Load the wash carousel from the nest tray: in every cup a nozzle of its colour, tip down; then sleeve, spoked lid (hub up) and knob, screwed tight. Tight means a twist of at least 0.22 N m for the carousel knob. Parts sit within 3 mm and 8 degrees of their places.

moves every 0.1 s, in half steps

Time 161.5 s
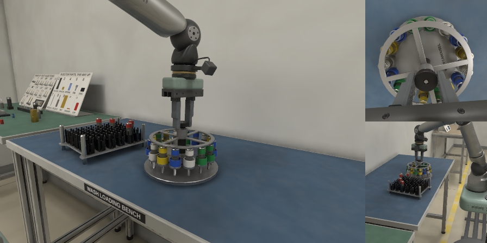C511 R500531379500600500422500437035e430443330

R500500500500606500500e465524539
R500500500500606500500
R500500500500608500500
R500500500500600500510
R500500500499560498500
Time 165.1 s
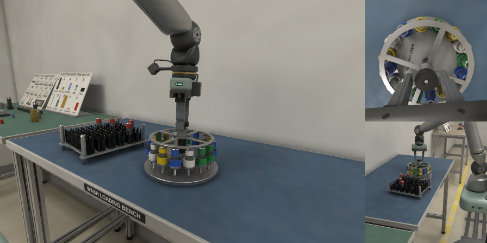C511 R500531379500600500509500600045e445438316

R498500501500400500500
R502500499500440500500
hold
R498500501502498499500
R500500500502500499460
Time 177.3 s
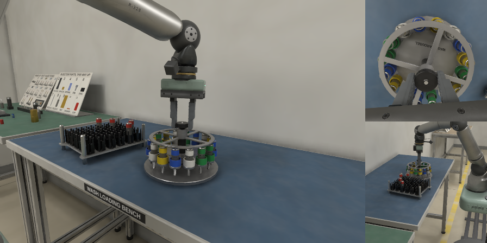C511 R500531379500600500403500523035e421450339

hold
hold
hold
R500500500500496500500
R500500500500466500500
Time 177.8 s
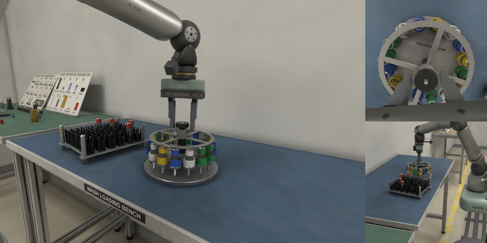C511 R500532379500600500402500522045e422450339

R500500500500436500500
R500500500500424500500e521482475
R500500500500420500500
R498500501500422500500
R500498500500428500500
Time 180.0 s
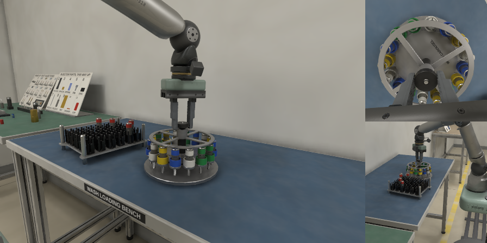C511 R500531379500600500409500459035e427445332

R500500500500528500500
R500500500500532500500
R499500498500530500500e486510518
R499500498500520500500
hold
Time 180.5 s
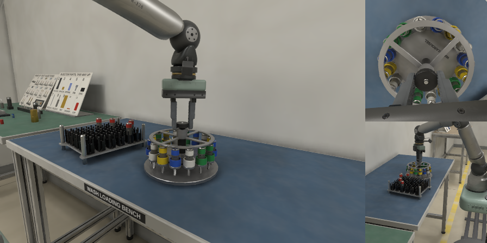C511 R500532379500600500401500484035e425447335

hold
R499500498500514500500
R499500498500528500500
R499500498498532501500
R499500498498532501500
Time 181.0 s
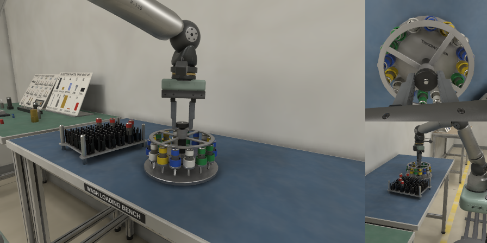C511 R500532379500600500400500498035e423448337

R499500498500520500500
hold
hold
R499500498500500500511
hold
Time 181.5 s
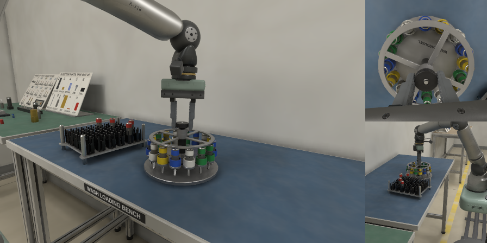C511 R500532379500600500401500510046e422449338

hold
hold
R501500502500492500500
R500500500500454500500
R500500500500414500500
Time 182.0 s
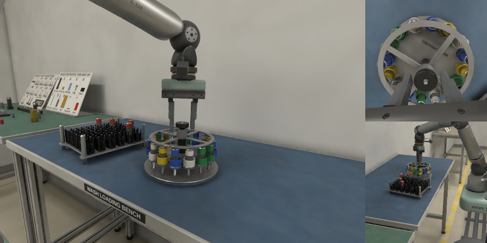C511 R499532379500600500401500485046e424448336

R500498500500396500500
R500498500500394500500
R500500500500394500500
R500500500500394500500
R500500500500394500500e521490479
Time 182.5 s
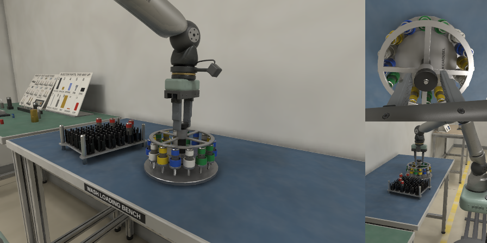C511 R500531379500600500462500408046e433442326

R500498500500394500500
R500500500500394500500
R502500499500394500500
R500500500500394500500
R498498501500394500500
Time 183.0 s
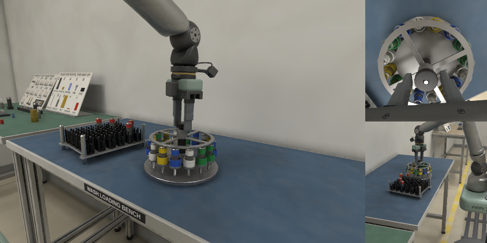C511 R500531379500600500560500420046e439439321

R500500500500394500500
R500500500500394500500
R500500500500394500500e506500495
R500500500500396500500
R500500500500394500500
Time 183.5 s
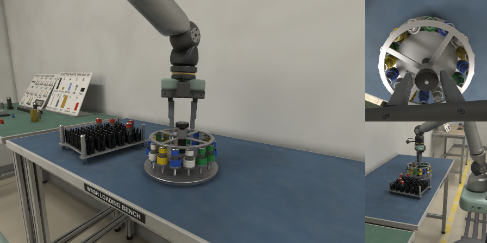C511 R499531379500600500600500510046e442439318

R502498499500394500500
R500500500500394500500
R498500501500394500500
R500500500500394500500
R500500500500394500500
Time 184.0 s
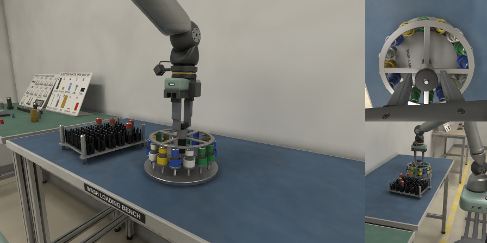C511 R499531379500600500542500591046e445438316

R500500500500396500500
R500500500500402500500
R500500500500440500500
R500500500502480499500
hold
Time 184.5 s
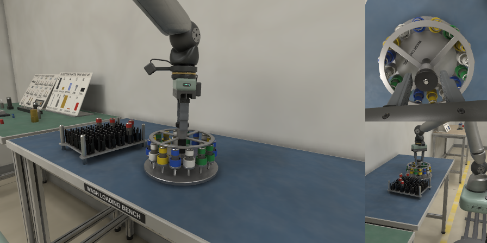C511 R500531379500600500486500599046e446438315

R500500500500500500460
R500500500500500500460
R500500500500500500465
hold
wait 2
R500500500500524500500e493500508
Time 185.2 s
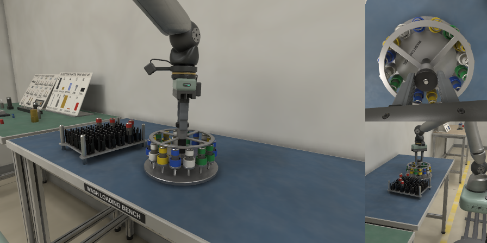C511 R500531379500600500486500599035e446438314

R500500500500546500500
R500500500500550500500
R500500500500550500500
R500500500500552500500
R500500500500552500500
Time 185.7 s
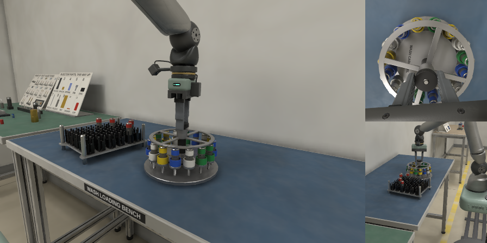C511 R500531379500600500532500595035e445438316

R500500500500552500500
R500500500500552500500
R500500500500550500500
R500500500500550500500
R500500500500552500500
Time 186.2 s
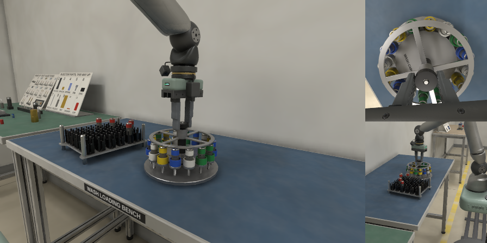C511 R500531379500600500574500567035e444438317

R500500500500552500500
R500500500500550500500
R500500500500550500500
R500500500500552500500
R500500500500552500500
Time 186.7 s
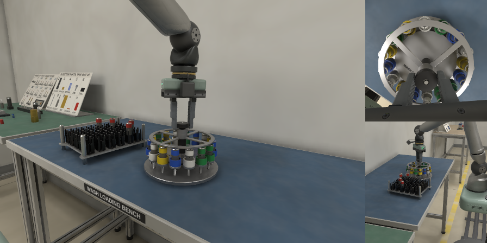C511 R500531379500600500597500523035e443438318

R500498500500550500500e489502505
R500498500500550500500
R500498500500550500500
R499498498500552500500
R499498498500552500500
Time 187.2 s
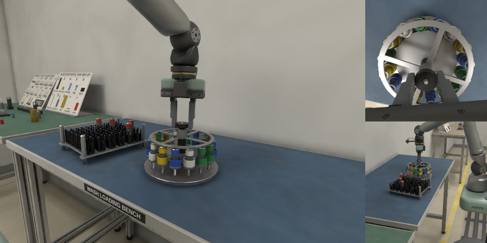C511 R500531379500600500597500474035e441439319

R499498498500552500500
R499498498500550500500
R499498498500550500500
R499498498500552500500
R499498498500552500500e488502508
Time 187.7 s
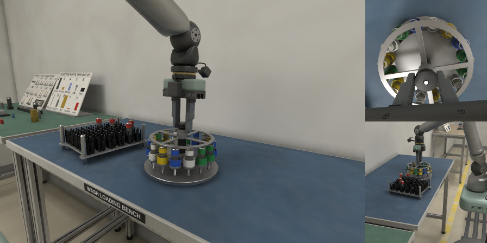C511 R500531379500600500572500431035e440439320

R499498498500550500500
R500498500500550500500
R500498500500552500500
R500498500500552500500
R500498500500550500500
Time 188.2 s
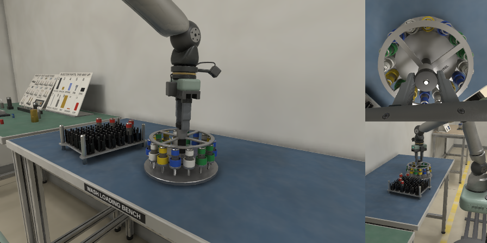C511 R500531379500600500535500406035e438440322

R500498500500550500500
R500498500500552500500
R500498500500552500500
R500498500500552500500e485504511
R500498500500550500500
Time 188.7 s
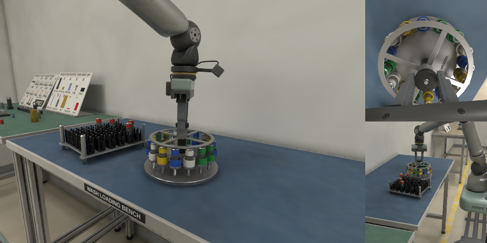C511 R500531379500600500481500402035e435441325

R498498501500538500500
R500500500500496500500
hold
hold
hold
hold
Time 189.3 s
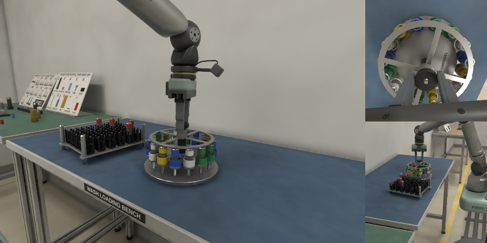C511 R500531379500600500473500404035e434441325

R500500500500514500500
R500500500500530500500
R500500500500536500500
R500500500500534500500
R500500500500522500500
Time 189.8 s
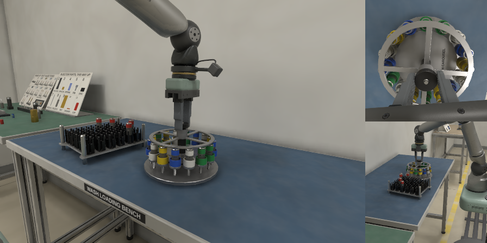C511 R500531379500600500452500412035e433442326

hold
hold
R500500500500502500514
hold
hold
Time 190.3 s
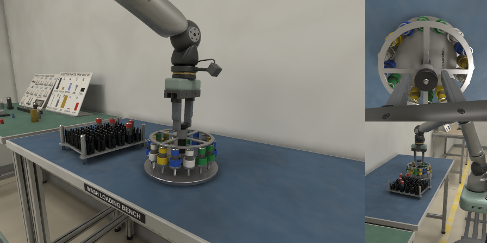C511 R500531379500600500449500414048e433442327

hold
R500496500500500500522
R500476500
R500450500
R500426500
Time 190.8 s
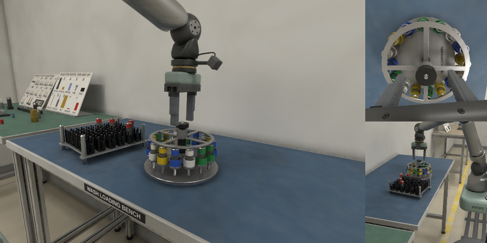C511 R500526379500600500449500414070e433441324

R500414500e499490474
R500426500
R498448501
R500474500
hold
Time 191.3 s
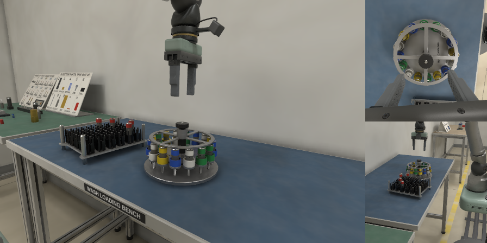C511 R500509379500600500449500414070e433439319

hold
hold
hold
hold
hold
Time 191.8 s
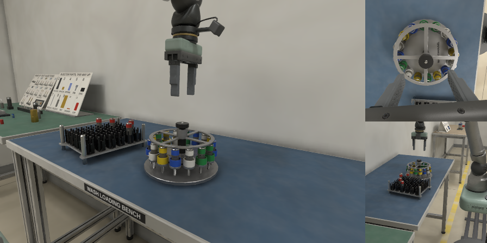C511 R500509379500600500449500414070e433439319

hold
hold
hold
hold
hold
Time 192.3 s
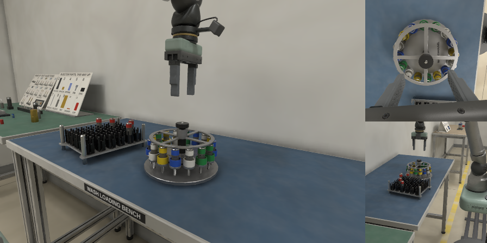C511 R500509379500600500449500414070e433439319

done
